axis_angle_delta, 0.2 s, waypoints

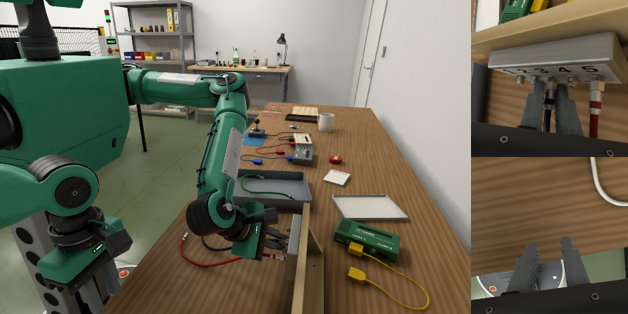R 406 -299 126, 9 0 -100, -5 -100 0, 26. L 655 -42 82, 58 53 -62, 0 -76 -65, 13. Base. Camera 694 -524 511, -26 87 -41, 96 29 0

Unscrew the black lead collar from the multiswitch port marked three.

left position: 0.0 -0.1 -0.1; rotation: -0.99 -0.11 0.05 1.8; gripper: 0.8
base: 0.0 0.0 0.0
